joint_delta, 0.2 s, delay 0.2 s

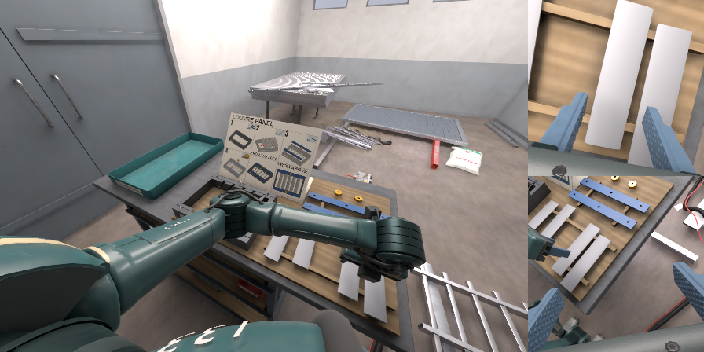R joints -8 55 51 123 -81 100 -19, 348 -391 289, 53 48 -70, 64 -77 -4, 110. L joints 64 -6 -82 92 -135 99 82, 394 -127 91, 32 -3 -95, -13 -99 -1, 56. Torso joints 458. Base. Camera 111 28 539, 75 25 -61, 32 -95 0

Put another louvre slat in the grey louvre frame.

L487508486484486466487500 B500500500
